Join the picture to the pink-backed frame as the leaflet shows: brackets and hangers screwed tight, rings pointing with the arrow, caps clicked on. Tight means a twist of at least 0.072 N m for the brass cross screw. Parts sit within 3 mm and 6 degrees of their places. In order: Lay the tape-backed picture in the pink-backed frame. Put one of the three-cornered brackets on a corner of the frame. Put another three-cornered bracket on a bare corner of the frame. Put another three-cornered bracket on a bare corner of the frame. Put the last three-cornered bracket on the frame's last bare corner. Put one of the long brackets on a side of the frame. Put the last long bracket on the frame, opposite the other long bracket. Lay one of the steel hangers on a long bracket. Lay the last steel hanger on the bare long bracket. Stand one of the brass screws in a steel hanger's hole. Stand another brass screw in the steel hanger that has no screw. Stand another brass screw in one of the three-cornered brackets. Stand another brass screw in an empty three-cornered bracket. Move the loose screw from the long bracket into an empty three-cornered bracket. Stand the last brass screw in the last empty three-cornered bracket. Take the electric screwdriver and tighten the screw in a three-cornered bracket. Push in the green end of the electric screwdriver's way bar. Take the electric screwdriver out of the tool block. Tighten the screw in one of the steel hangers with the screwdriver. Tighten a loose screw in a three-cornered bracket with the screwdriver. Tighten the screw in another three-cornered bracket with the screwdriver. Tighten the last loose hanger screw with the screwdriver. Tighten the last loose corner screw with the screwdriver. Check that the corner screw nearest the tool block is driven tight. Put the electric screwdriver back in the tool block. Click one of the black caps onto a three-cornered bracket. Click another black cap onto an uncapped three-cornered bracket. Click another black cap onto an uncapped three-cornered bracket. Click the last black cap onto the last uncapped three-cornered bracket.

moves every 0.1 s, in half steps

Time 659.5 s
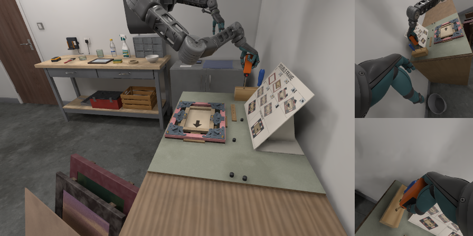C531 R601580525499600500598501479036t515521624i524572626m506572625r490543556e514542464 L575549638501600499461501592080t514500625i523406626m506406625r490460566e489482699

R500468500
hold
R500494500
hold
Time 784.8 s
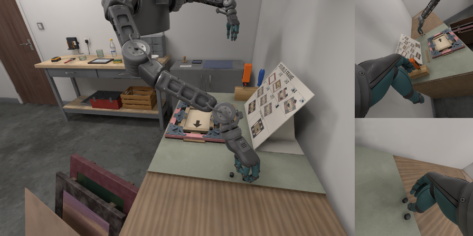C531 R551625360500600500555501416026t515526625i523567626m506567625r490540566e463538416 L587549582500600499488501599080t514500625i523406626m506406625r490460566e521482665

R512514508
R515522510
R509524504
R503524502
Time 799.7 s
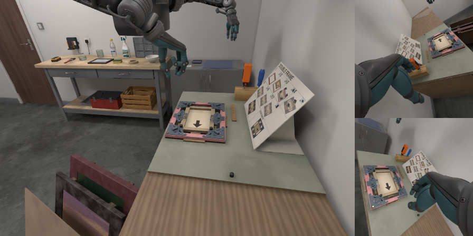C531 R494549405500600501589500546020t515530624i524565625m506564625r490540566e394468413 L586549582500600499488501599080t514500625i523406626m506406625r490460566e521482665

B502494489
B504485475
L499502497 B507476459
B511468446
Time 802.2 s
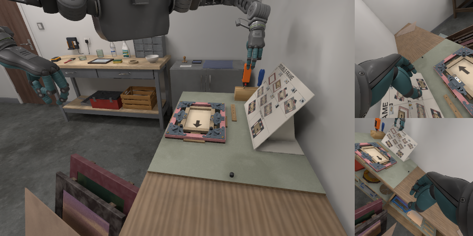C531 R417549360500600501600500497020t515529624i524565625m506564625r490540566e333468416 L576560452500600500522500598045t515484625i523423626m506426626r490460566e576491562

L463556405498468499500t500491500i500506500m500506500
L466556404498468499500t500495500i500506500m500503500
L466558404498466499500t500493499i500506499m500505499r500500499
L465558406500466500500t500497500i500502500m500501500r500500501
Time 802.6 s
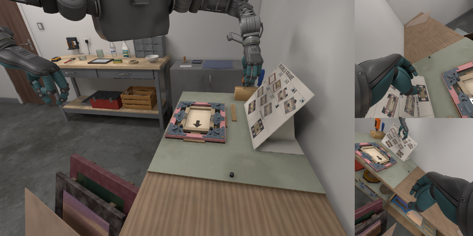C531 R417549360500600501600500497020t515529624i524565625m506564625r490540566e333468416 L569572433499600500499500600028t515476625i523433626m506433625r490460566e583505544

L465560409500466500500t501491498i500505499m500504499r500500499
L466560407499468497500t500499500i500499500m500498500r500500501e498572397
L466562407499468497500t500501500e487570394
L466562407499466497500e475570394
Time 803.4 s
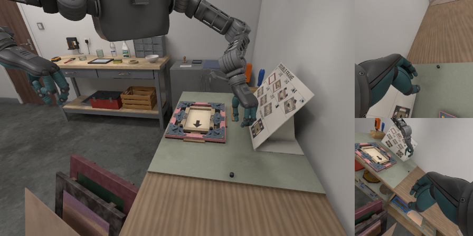C531 R417549360500600501600500497020t515529624i524565625m506564625r490540566e333468416 L554597395499600501454499589026t515473624i523433625m506433625r490460566e573534502

L467568413499468497500
L468572415498466499500e422536401
L472576420500468500500
L476576425501470498500
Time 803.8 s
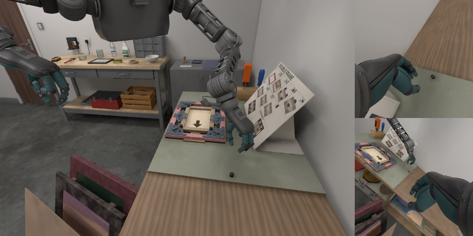C531 R416549360500600501600500497020t515529624i524565625m506564625r490540566e333469416 L547612377498600501435498576026t515473624i523433625m506433625r490460566e557542481

L479572442501476498500
L484562460499484497500
L496538481
hold
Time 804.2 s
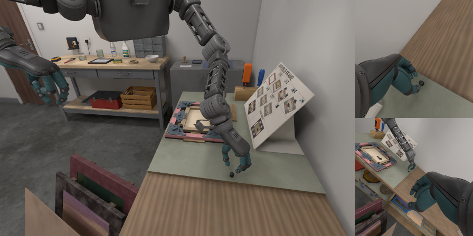C531 R416549360500600501600500497020t515529624i524565625m506564625r490540566e333468416 L544624368499600501426498567026t515473624i523433625m506433625r490460566e542544469

hold
hold
hold
L499510497
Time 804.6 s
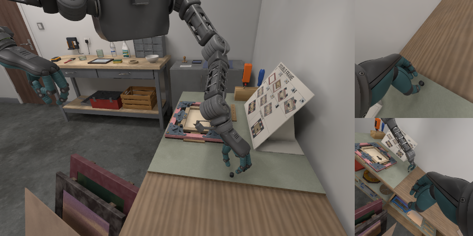C531 R416549360500600501600500497020t515529624i524565625m506564625r490540566e333469416 L544625368499600501426499567026t515473624i523433625m506433625r490460566e542544469

L499520494
L497526493
L499526494
L501522498500498500500
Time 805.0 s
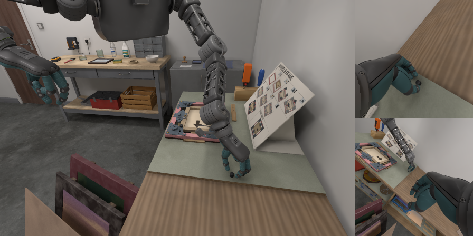C531 R416549360500600501600500497020t515529624i524565625m506564625r490540566e333469416 L544629367499600501426499567026t515473624i523433625m506433625r490460566e538545466

L498518499
L500510500
hold
hold
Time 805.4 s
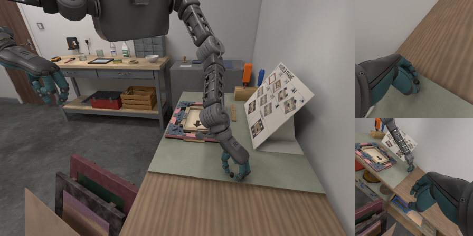C531 R417549360500600501600500497020t515529624i524565625m506564625r490540566e333468416 L544632367499600501425498567026t515473624i523433625m506433625r490460566e535545465

hold
Lt500496500i500505500m500505500
hold
Lt500496500i500505500m500505500
Lt500497500i500505500m500505500
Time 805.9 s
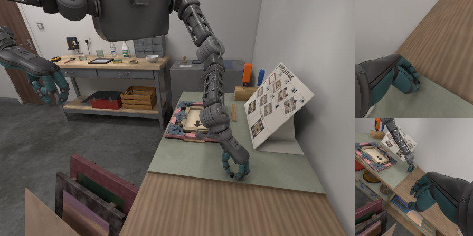C531 R416549360500600501600500497020t515529624i524565625m506564625r490540566e333469416 L544632367499600501425499567017t515470624i523438625m506437625r490460566e536545465

Lt500497500i500505500m500505500
Lt500497500i500505500m500505500
Lt500496500i500505500m500505500
Lt500501500i500501500m500505500
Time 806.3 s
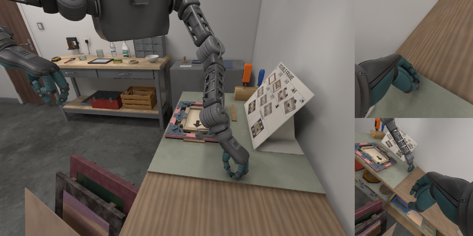C531 R417549360500600501600500497020t515529624i524565625m506564625r490540566e333469416 L544632367499600501425499567009t515467624i524442626m506444625r490460566e536545466

Lm500505500
Lt500498499i500503499m500500499
Lt500491498i499505499m500501499r500500498
Lt500492498m500500499r500500497
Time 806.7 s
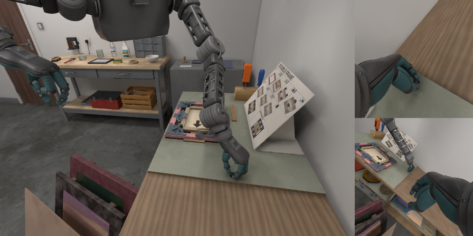C531 R416549360500600501600500497020t515529624i524565625m506564625r490540566e333469416 L544632367499600501425499567008t515468624i524444626m506445625r490460566e536545466

Lm500502499r500500497
Lt501493499r500500497
Li499505498r500500497
Lr500500497
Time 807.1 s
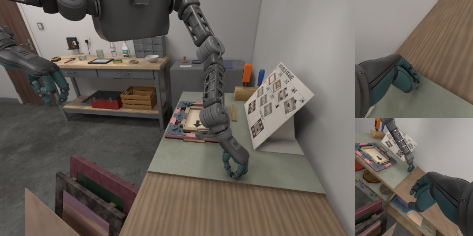C531 R416549360500600501600500497020t515529624i524565625m506564625r490540566e333469416 L544632367499600501425499567007t515467625i524444626m506445625r490460562e536545466

Lr500499497
L500498500t502492498
L500486507r500499498
L500472517500502500500m500503499r500499498
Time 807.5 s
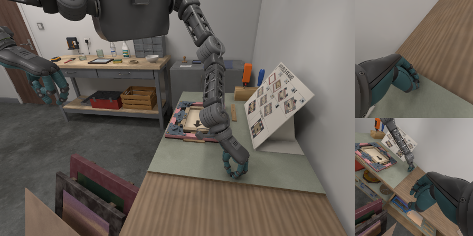C531 R416549360500600501600500497020t515529624i524565625m506564625r490540566e333469416 L544631367499600501425499567007t515466625i524443626m506445625r490459559e537545466

L504460541500504500500e566504552
L503458567500508500500t501492497i499506498r500499499e583506573
L502464593500510500500t501491497r500499499e587506593
L502474608502514501500e580504603
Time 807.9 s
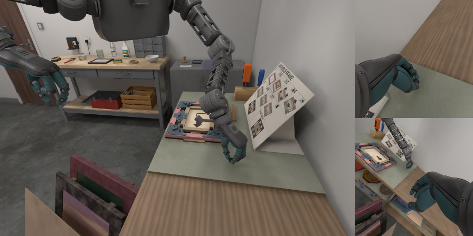C531 R417549360500600501600500497020t515529624i524565625m506564625r490540566e333469416 L544622380500600500429499570007t515466624i524444626m506446625r490457557e552546481

L502482615502514501500e571496606
L502486615502514501500e562490605
L502490615502516501500e556482603
L502492615502516501500e549476603
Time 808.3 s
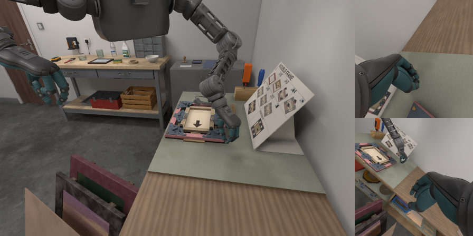C531 R416549360500600501600500497020t515529624i524565625m506564625r490540566e333468416 L545618403500600501437499577006t515466624i524444626m506446625r490457557e566544502

L503494616500516500500e542470601
L502496615500514500500
L502498615502514501500
L502498615501516503500
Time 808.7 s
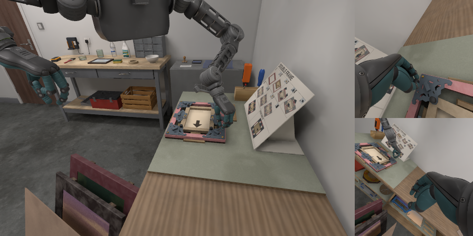C531 R416549360500600501600500497020t515529624i524565625m506564625r490540566e333468416 L545617427500600501445499584006t515466624i524444626m506446625r490457557e573538523

L503498616502516501500
L503500616500514500500
L503500613500514500500
L502502615502516501500
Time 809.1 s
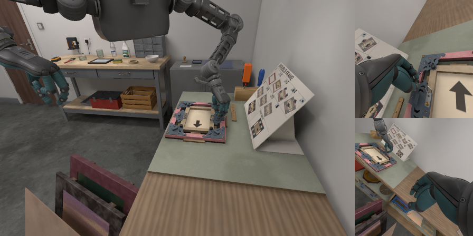C531 R416549360500600501600500497020t515529624i524565625m506564625r490540566e333468416 L546617451500600500455500589006t515466624i524444626m506446625r490457557e576526543

L502504615502516501500
L503508613500514500500
L502512610500514500500
L502516603500512500500
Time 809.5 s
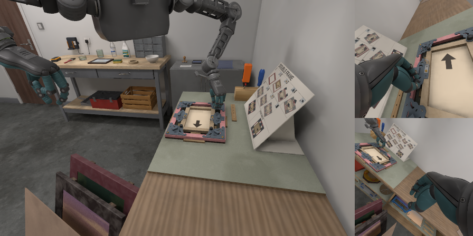C531 R416549360500600501600500497020t515529624i524565625m506564625r490540566e333468416 L547618474500600500465500594006t515466624i524444626m506446625r490457557e576512557

L500520582501508503500
L501522556501506503500
L501516527
L500506510
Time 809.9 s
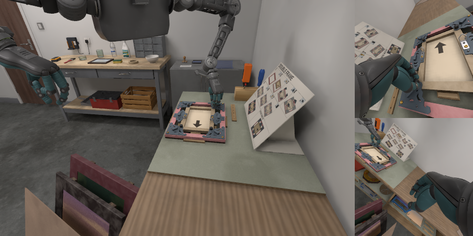C531 R416549360500600501600500497020t515529624i524565625m506564625r490540566e333468416 L547621487499600500469499595006t515466624i524444626m506446625r490457557e575506560

hold
L500500500
hold
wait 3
L500504500
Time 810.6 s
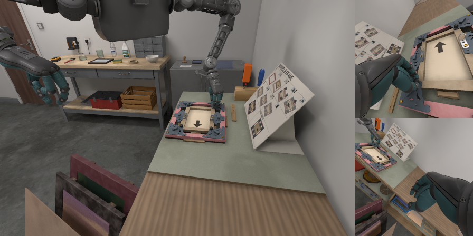C531 R417549360500600501600500497020t515529624i524565625m506564625r490540566e333468416 L547622487499600501469499595006t515466624i524444626m506446625r490457557e575506560

L502506501501500498500t502492498i498507498r500500499
L502508501
L500508500
L500510500
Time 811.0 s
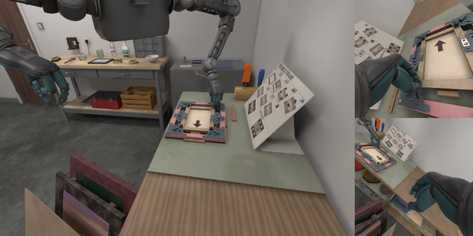C531 R417549360500600501600500497020t515529624i524565625m506564625r490540566e333468416 L547623487500600501469499595007t516466624i524444626m506446625r490457556e575507560

L500510500
L502508501
L500504500
L500500500
